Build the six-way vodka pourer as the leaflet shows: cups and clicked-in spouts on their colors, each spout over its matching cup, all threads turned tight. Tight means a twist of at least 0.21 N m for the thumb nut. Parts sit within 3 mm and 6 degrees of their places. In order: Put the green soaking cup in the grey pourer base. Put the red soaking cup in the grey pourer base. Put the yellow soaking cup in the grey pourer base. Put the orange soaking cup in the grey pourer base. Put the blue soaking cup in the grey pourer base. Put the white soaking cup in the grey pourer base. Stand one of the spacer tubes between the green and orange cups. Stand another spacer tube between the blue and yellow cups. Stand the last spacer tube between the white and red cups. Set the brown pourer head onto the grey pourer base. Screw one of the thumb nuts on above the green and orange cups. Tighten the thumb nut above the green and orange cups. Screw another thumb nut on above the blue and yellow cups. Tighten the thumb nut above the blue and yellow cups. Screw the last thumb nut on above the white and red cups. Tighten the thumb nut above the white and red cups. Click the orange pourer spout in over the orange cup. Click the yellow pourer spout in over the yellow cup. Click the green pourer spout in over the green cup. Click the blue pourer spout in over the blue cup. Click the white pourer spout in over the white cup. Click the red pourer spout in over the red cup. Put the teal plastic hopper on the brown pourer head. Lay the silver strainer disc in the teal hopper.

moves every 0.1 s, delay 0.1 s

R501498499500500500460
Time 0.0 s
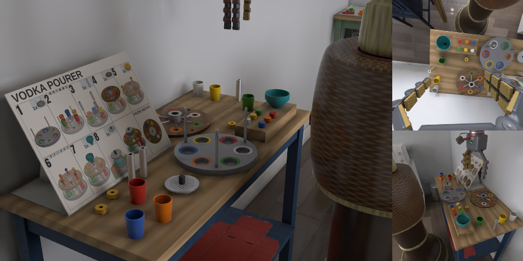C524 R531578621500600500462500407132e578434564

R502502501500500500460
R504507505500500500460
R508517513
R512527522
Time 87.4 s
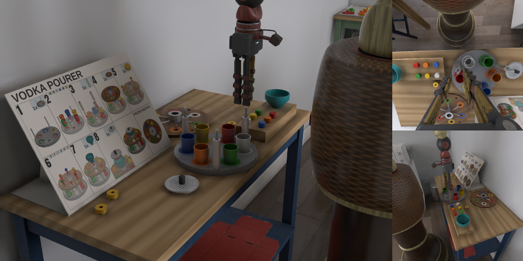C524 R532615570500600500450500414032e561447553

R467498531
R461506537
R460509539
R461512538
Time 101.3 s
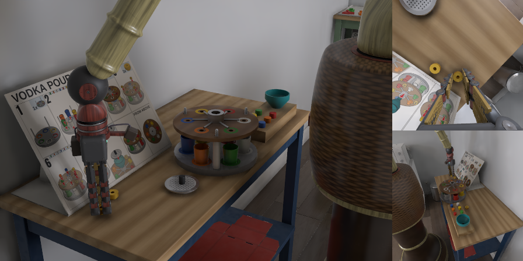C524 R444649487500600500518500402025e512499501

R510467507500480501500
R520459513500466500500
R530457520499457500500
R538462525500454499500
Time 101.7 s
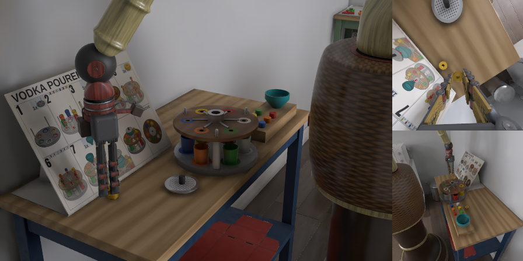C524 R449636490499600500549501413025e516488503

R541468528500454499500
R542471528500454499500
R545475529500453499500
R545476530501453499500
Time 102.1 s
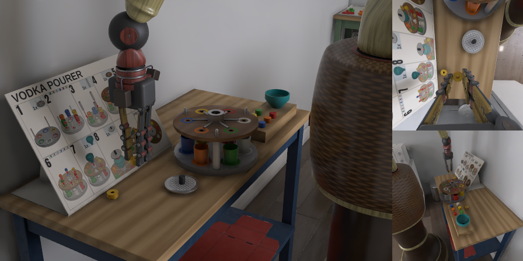C524 R466624501499600499592501461025e526471509

R547478531501453499500
R547480531501453499500
R547482532500454499500
R548484532500454499500
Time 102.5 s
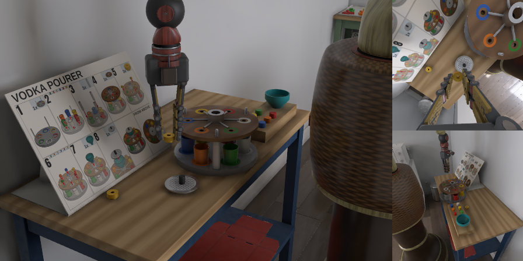C524 R484616514499600500596501527025e538457517

R548486532500453499500
R548490532501454499500
R543496529501459499500
R536502524500465500500
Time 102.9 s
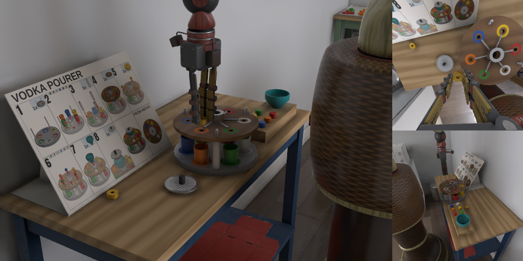C524 R503611527500600500560500580025e549448524

R522508515500477499500
R510511507500488499500
R502508501501495500500
R501502500
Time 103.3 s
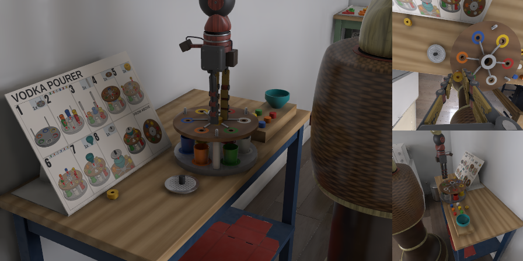C524 R511615532501600500535500594025e551449528

hold
hold
hold
R501499501
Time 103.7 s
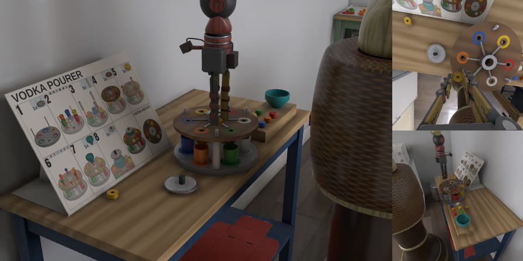C524 R511615532500600500534500594025e551449528

hold
R500500501
hold
hold
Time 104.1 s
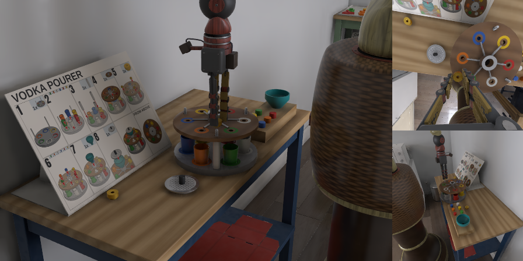C524 R511616532500600500534500594025e550449528

R502498500
hold
R502500500
R502503499
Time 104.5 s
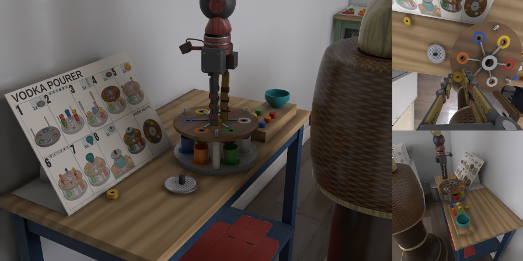C524 R511616532500600500534500594025e550450528

R502506499
R501508500
R501508500
R502507501
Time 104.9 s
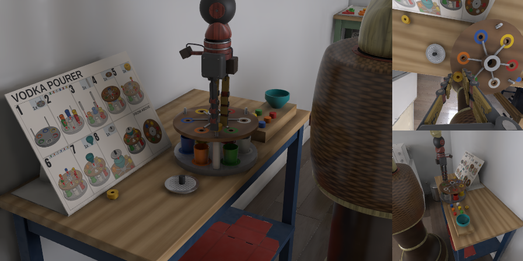C524 R511620532500600500534500594025e547452528

R502504501
hold
R502499500
hold
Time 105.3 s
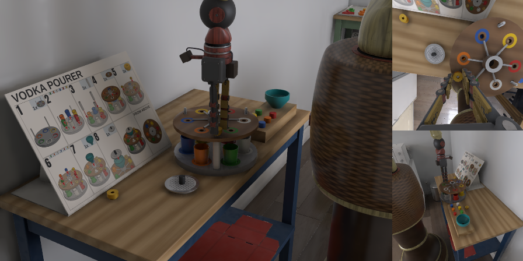C524 R511621532500600500534500594025e547453528

hold
R501499500500525500500
R501499501500550500500
R501499501500562500500
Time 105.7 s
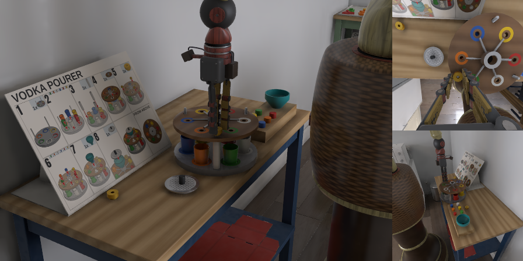C524 R511621532500600500563500578025e547453528

R501499501500562500500
R501499501500562500500
R501499501500563500500
R501499501500563500500
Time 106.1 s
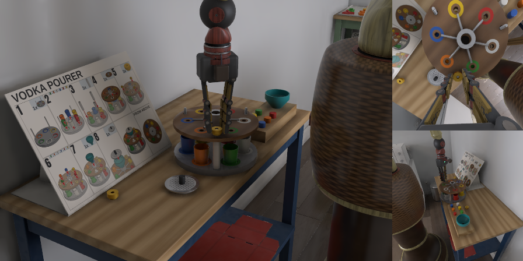C524 R511621532500600500599500511025e547453529

R501499500500563500500
R501499500500563500500
R501499500500562500500
R501499500500562500500
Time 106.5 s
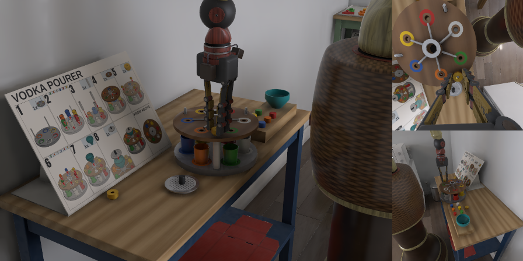C524 R511621532500600500571500429025e546453529

R501499500500563500500
R502499500500563500500
R502499500500563500500
R501499500500563500500
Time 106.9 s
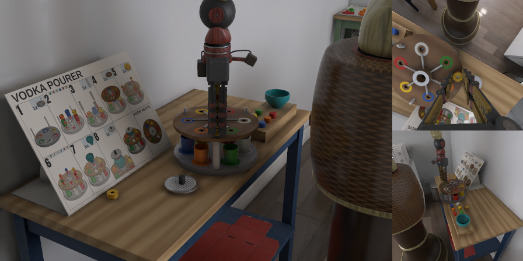C524 R511621532500600500490500401025e546453529

R501499500501563500500
R501499500501562500500
R501499500501562501500
R501499500500563501500
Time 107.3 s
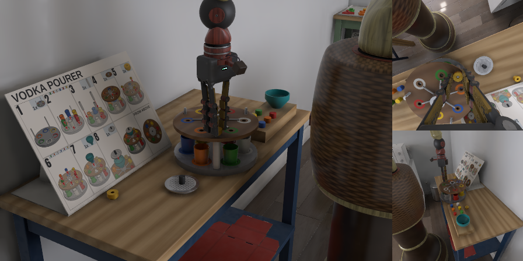C524 R511621532500600500416501445025e546453528

R501499500500563500500
R501499500500563500500
R501499500500562501500
R501499500500562501500
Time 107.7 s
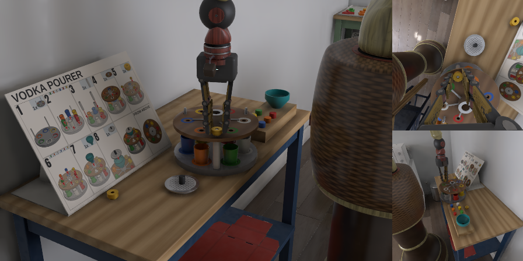C524 R511622532501600500405500531025e546454528

R501499500500563500510
R501499500501563500508
R501499500501559500500
R501499500500539500500
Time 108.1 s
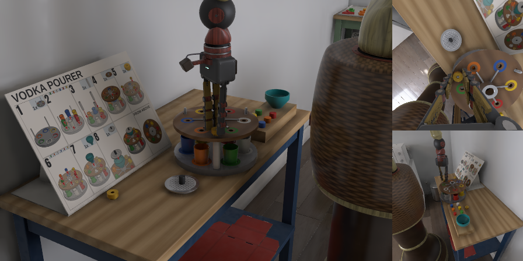C524 R511622532500600500464500593029e546454528

R501498501500513500500
R502498501500479500500
R502498501500452500500
R502499500499439500500
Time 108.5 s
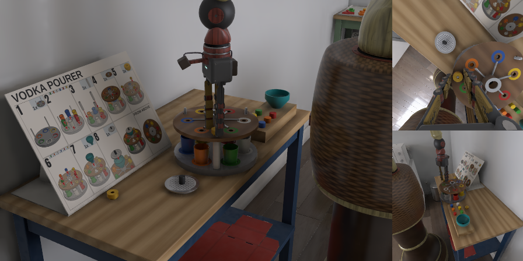C524 R511622532501600500466500594034e546454528

R501499500499437500500
R501499501499437500500
R501498501500437501500
R502498501500437501500
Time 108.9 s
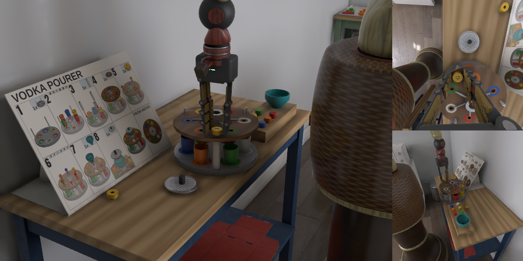C524 R511622532500600500402500522034e546454528

R502498501499437500500
R501498501499437500500
R500499501500438500500
R501499501500437500500
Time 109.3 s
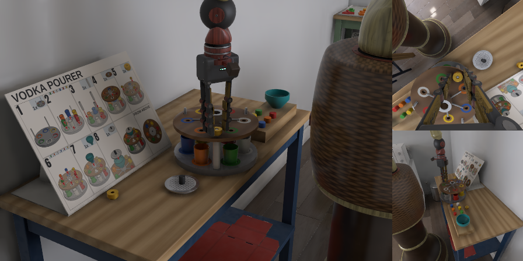C524 R511622532500600500415500447034e546453529

R501498501500437500500
R501498501499437500500
R501498500499437500500
R501499500500437500500
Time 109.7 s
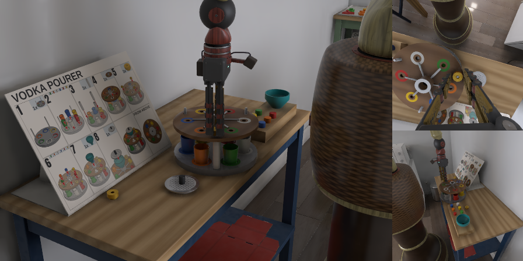C524 R511622532500600500500500400034e546453529

R501499500500437501500
R501499500500437500500
R501498501500437500500
R501498501499437500500
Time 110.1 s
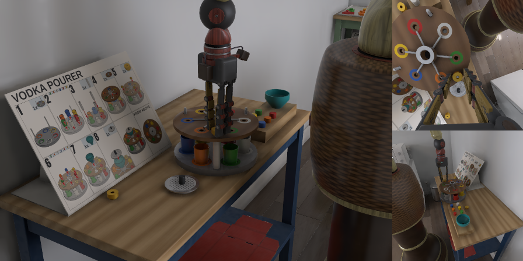C524 R511622532500600500571500430034e546454529

R501498501499438500500
R501499500500438500500
R501499500500437501500
R502498500499437500500
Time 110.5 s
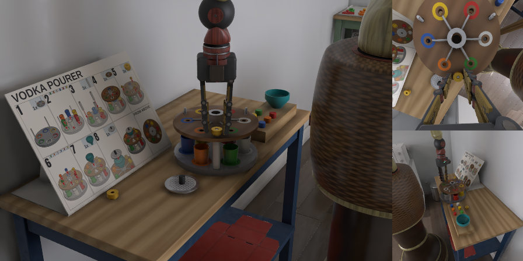C524 R511622532500600500598500522034e545454529

R502498500499437500489
R501498500500437500500
R502499500500441501500
R501498500500462500500
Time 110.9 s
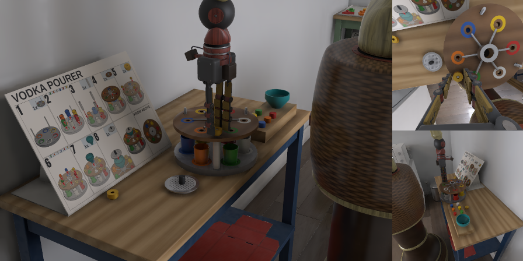C524 R511622532500600500545500589034e546453528

R502499501500485500500
hold
hold
hold
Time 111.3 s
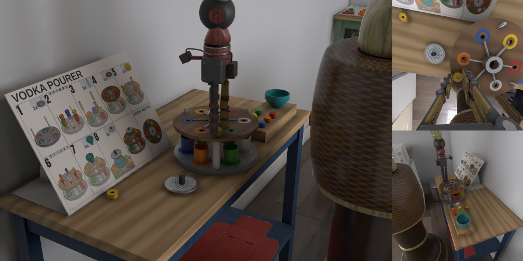C524 R511622532500600500533500594026e546453528

R501499500499500500496
hold
hold
hold
R501499500500525500500
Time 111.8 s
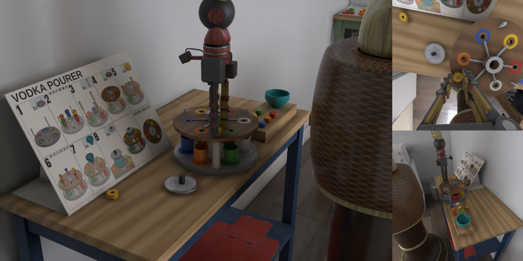C524 R511622532500600500533500595025e545454529

R501499500500550500500
R501499500500562500500
R501499500501563500500
R501499500501563500500
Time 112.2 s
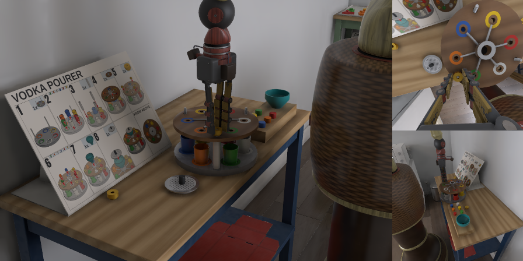C524 R511622532500600500577500563025e545453529

R501499500500563500500
R501499500500564500500
R501499500500564500500
R501499500500563500500
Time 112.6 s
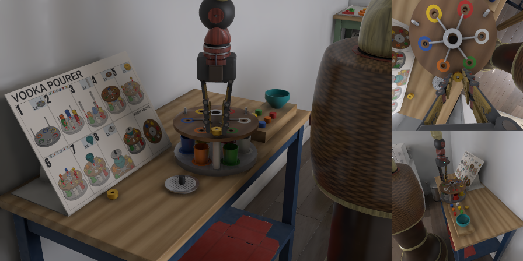C524 R511622532500600500598500479025e545453529

R501499500500563501500
R501499500500563501500
R501499500500563500500
R501499500500564500500
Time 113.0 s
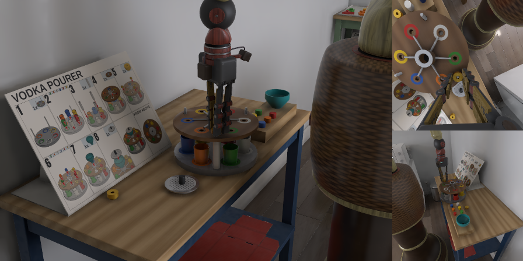C524 R511622532500600500535500406025e545453529

R501499500500564500500
R501499500500563501500
R501499500501563501500
R501499500501563500500
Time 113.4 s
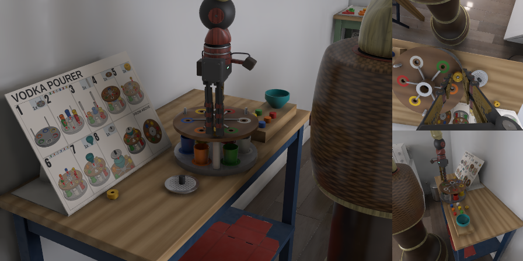C524 R511622532500600500459500409025e545453529

R501499500500563500500
R501499500500564500500
R501499500500564501500
R501499500501563501500
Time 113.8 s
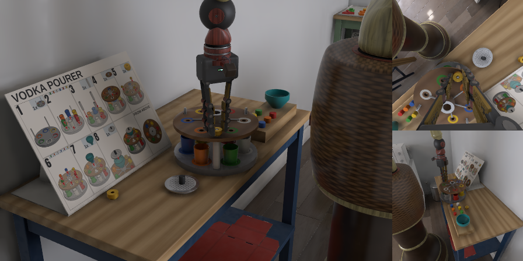C524 R511622532501600500401501487025e545453529

R501499500500562500500
R501499500500562500500
R501499500500563500510
R501499500501563500508
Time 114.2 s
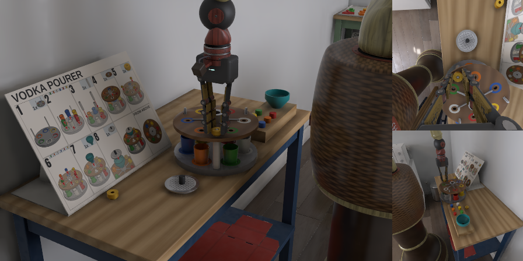C524 R511622532500600500427500569025e545454529

R501499500501559500500
R501498500500539500500
R501498500500513500500
R502499501500479501500
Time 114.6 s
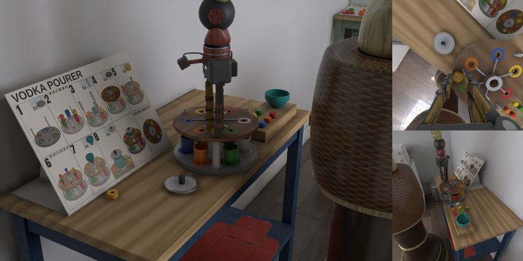C524 R511622532501600500487500599030e545453529

R502499501500453501500
R502498501500440500500
R502498501500437500500
R502499501499437500500
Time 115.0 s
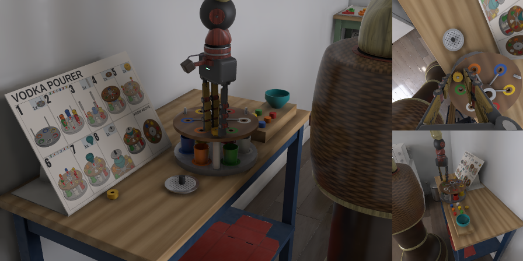C524 R511622532500600500429500571034e545453528

R502499501499437500500
R501498501500437500500
R501498501500437500500
R501498500500437500500
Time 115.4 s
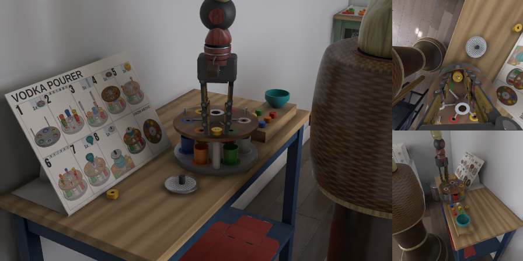C524 R511622532500600500401500489034e545453529

R502499501499437500500
R501499501499437500500
R501499501500437500500
R501498501500437500500
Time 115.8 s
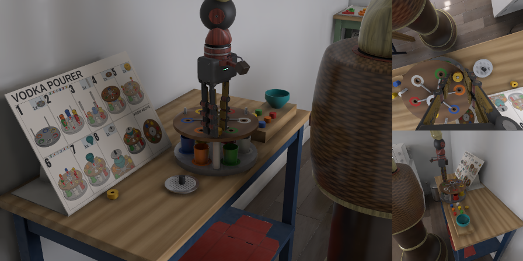C524 R511622532500600500438500422034e545453529

R501498500500437500500
R501498500499437500500
R501499500499437500500
R501499501500438500500
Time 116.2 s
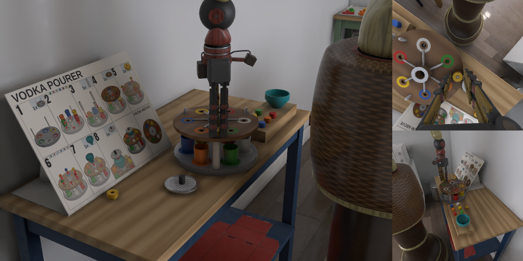C524 R511622532500600500533500406034e544453529

R501498501500437501500
R501498500499437501500
R501498500499437500500
R501499500500437500500
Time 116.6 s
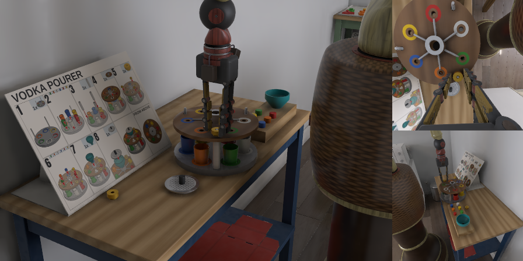C524 R511622532500600500590500457034e545453529

R501499500500437500500
R502498500500437500500
R502498500499437500489
R501498500499437501500
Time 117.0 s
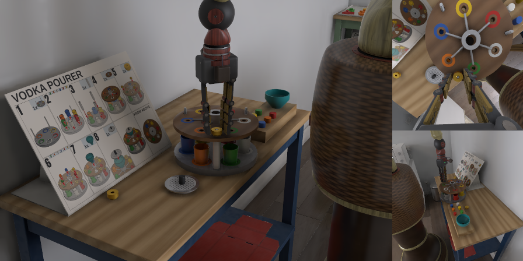C524 R511622532501600500590499544034e545454529

R501499501499442501500
R502498501500462500500
hold
hold
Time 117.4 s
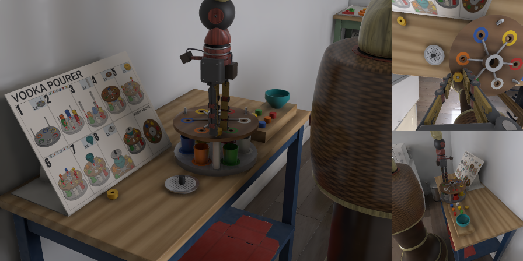C524 R511622532500600500533500594026e545454529

hold
R501498500500500500496
hold
hold
R501499500500525501500
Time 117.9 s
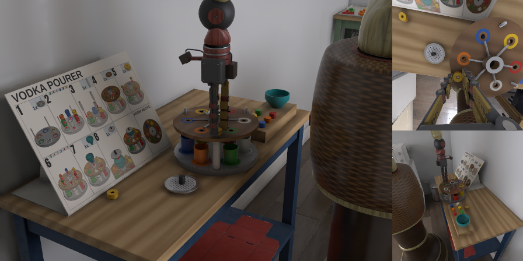C524 R511622532501600500533500594025e545454529

R501499500500550501500
R501499501500562500500
R501499501500563500500
R501499501500563500500
